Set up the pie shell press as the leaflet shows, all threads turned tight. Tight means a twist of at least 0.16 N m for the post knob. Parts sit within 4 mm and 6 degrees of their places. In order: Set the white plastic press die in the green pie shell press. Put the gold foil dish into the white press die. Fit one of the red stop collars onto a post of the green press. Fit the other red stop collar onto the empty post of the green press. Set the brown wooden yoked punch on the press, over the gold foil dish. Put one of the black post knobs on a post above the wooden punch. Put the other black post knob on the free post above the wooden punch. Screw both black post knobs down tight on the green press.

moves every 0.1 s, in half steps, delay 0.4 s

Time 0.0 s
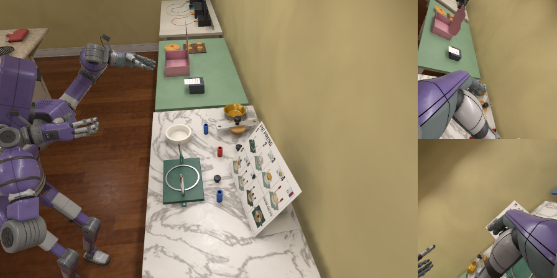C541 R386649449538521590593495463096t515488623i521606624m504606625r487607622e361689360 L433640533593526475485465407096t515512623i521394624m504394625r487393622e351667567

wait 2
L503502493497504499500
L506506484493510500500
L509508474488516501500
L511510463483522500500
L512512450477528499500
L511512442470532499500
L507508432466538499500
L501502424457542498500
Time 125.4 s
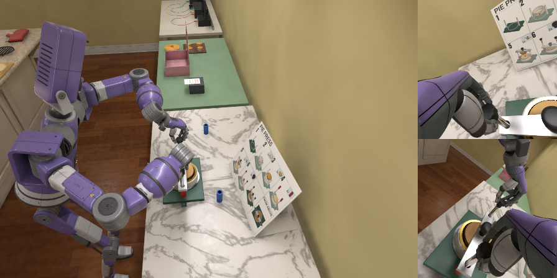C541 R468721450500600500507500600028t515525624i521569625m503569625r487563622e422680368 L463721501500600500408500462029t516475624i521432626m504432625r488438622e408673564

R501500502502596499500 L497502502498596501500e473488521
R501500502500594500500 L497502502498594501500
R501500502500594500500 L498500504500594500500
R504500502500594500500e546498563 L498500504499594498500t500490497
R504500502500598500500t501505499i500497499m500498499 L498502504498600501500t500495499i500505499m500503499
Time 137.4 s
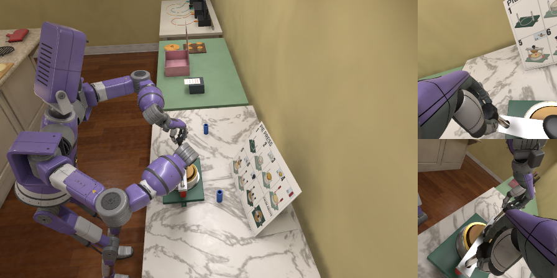C541 R468721450500600500483500599029t515525624i521569625m504569625r487564622e424679372 L463722501500600500419500441029t516475624i521431625m504431625r488436622e412674559

R501500502500598500500 L496500501498598501500
R502500503500596500500 L497502502498594501500e464488529
R502500503500596500500 L497502502497594499500
R503500501502596499500 L497500502497594499500
R504500502500594500500 L499502503498594501500
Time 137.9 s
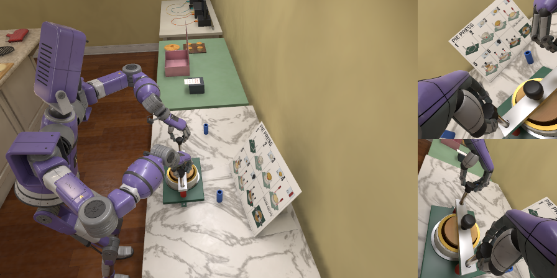C541 R468721450500600500565500576028t514525624i522569625m504569625r487564622e419675365 L462722502500600501403500524028t516474624i521431625m503431625r488436622e399672573

R504500502500594500500t502509498i499495499m500497499 L499502503500594500500t500494499i500506499m501504499
R503500501500602500500t501503500i500499500m500499500 L499502503500600500500t500498500i500502500m500501500
R503500501500588500500t500499500i500501500m500501500r500501500e539490575 L498500501498586501500t500501500i500499500m500499500r500499500e542512462
R503500501498516501500t500499500i500502500m500502500r500502500 L498502501498514501500t500501500i500499500m500499500r500498500
R500500500498442501500t500499500i500502500m500502500r500503500 L499502498501440502500t500502500i500498500m500498500r500497500
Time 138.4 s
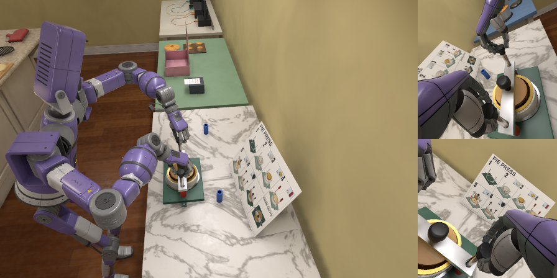C541 R468721450500600500599500513028t514525624i522568625m504569625r487564622e425675373 L462722502500600500444500583028t515474624i521431625m503431625r488436622e397672574

R495500496498406501500t500499500i500503500m500503500r500503500 L498498497503406501500t500502500i500497500m500497500r500497500
R495500496500402500500t500495500i500505500m500505500r500507500 L501498497500404500500t500504500i500495500m500495500r500494500
R499502498500404500500r500510500 L503498498499408498500t500504500m500496499r500490500
R500502500500404500500t501497500 L502500499499408498500t500504500i499498500r500492500e495502503
R499500498502406499500 L502498496500408500500m501500500e510524493
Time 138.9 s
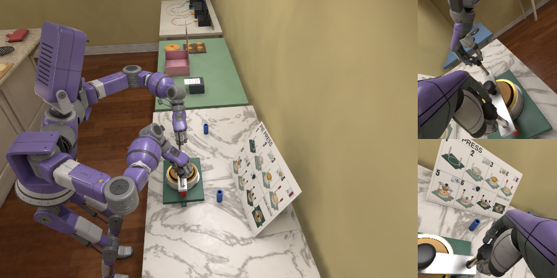C541 R469721451500600500599500488034t514522625i522571625m504571625r487566622e428675377 L462722502499600500464500593033t515476624i522429625m503428626r487434622e398673573

R499498498503404501500r500501500 L503500498498404501500
R501498497503402501500t500505500i499498500m500497500r500496500 L503500498500402500500t500497500i500502500m500502500r500504500
R503498498503402501500t500506500i499495500m500495500r500494500 L504500499502404499500t500495500i500508500m500507500r500506500
R503500498503404501500r500494500 L504500499500404500500i500505500m500505500
R502500499500398500500t500505500i500495500m500495500r500494500e532510539 L504500499500400500500t500497500i500505500m500505500r500506500e562502431
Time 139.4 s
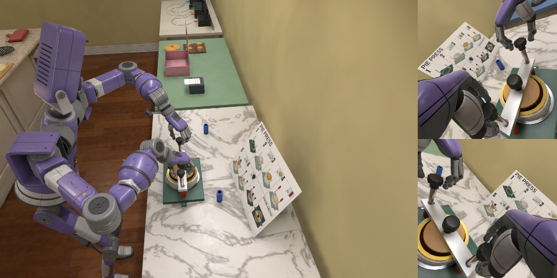C541 R468722450500600499576501565042t515518624i522575625m504576625r487577622e419675365 L462722502499600500408499538042t515481624i521424625m504424625r487424622e398674573

R501500497500396500500t500504500i500495500m500495500r500495500 L503500501501398502500t500497501i500499500m500505500e561488424
R500498500502452499500t500501500i500499500m501500500r500496500 L500500500503452501500e530476462
R499500503502536499500t500505498i500497499m501499499 L497500499503536501500t500501500i500501500m500501500r500503500
R498500501499588498500t500511497i500495499m500499499 L494500499500588500500t501495498i500505499m500501499r500503500
R497500502500602500500i500494498m500497499 L496500501500600500500t501490498i500507499m500502499
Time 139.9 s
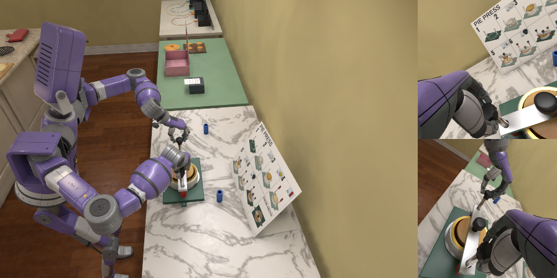C541 R468722450500600499508501600032t515524625i521571625m504570625r487570622e422677369 L463722501500600499407499463032t515477624i521430625m504429625r487430622e409676563

R499500503500598500500t502511498i500493499 L497500499500598500500t501488497i500508498m500504498
R499500503502594499500 L497500499500594500500t500490498i500509498
R501498504502594499500t503512498i499493499m500496499r500499500 L497500499497592499500t500489497i499510498m501506498r500501500
R502500503502596499500t503512497 L498500501497594499500t500490498
R502500503500596500500t504512497 L498500501498594501500t501490498
